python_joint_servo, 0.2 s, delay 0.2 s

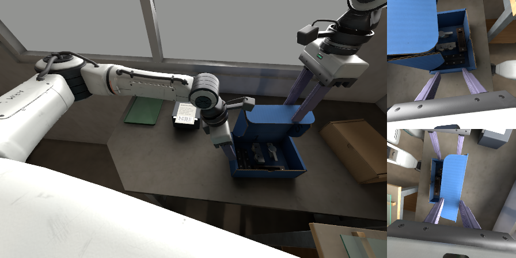R joints 102 31 -91 80 101 -99 -55, 512 -167 968, -5 -1 -100, 96 28 -5, 49. L joints 80 28 -91 108 76 -64 10, 424 -24 829, 11 -38 -92, -95 -31 1, 70. Torso joints 310. Base. Head 17 53. Camera 140 22 1271, 58 18 -80, 30 -96 0
right.servo_j([1.774, 0.533, -1.591, 1.405, 1.764, -1.723, -0.968])
right.gripper.move(0.049)
left.servo_j([1.393, 0.482, -1.589, 1.892, 1.330, -1.121, 0.176])
left.gripper.move(0.070)
torso.move(0.310)
base.move(0.000, 0.000, 0.000)
head.move(0.300, 0.921)

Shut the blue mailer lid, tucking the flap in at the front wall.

right.servo_j([1.729, 0.655, -1.595, 1.634, 1.733, -1.670, -0.865])
right.gripper.move(0.048)
left.servo_j([1.389, 0.467, -1.606, 1.878, 1.313, -1.130, 0.183])
